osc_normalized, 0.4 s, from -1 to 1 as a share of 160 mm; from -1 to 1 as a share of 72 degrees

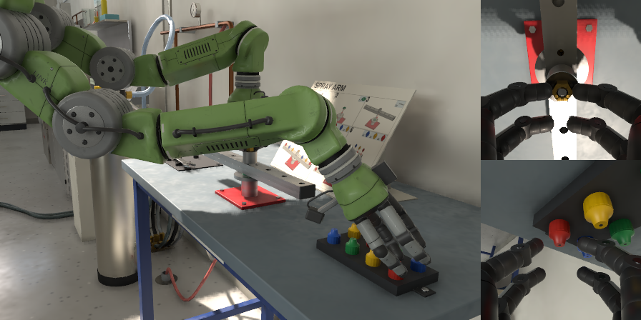R 576 -547 54, 45 -45 -77, 71 71 0, 35, tips 18 -25 146, 18 25 146, -18 26 147, -18 -26 147. L 582 -61 115, 0 0 -100, -100 5 0, 17, tips 19 18 131, 18 -16 131, -18 -14 131, -18 14 130. Base. Camera 87 -923 328, 47 85 -23, 88 -48 1

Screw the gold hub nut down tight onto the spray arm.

[0.000, 0.000, 0.000, 0.000, 0.000, 0.000, 0.45, 0.000, 0.000, 0.000, 0.000, 0.000, 0.000, 0.000, 0.000, 0.000, 0.000, 0.000, 0.000, 0.081, -0.047, -0.005, -0.004, 0.000, -0.666, 1.00, 0.000, -0.117, -0.074, 0.000, 0.156, -0.120, 0.000, 0.151, -0.115, 0.000, -0.150, -0.115, 0.000, 0.000, 0.000]
